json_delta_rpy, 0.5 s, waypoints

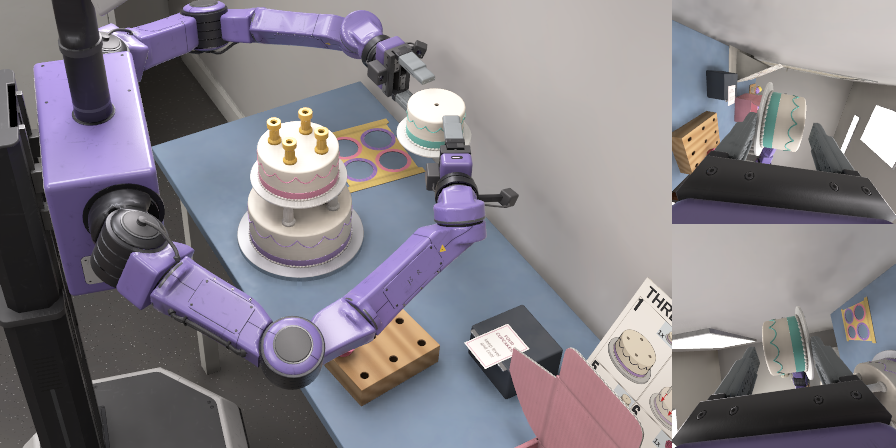R 627 -104 326, 25 97 -5, 0 -5 -100, 73. L 623 33 326, 30 -95 -5, 0 -5 100, 74. Base. Camera 81 -1420 1474, 18 70 -69, 97 -25 1

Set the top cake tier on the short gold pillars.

{"right": {"position": {"x": -0.4, "y": -0.2, "z": 0.6}, "grip": 0.77}, "left": {"position": {"x": -0.4, "y": 0.2, "z": 0.6}, "rotation": {"roll": 0.0, "pitch": -0.1, "yaw": 0.0}}, "base": {"forward": -15.3, "left": 0.5, "turn_left": -3.5}}
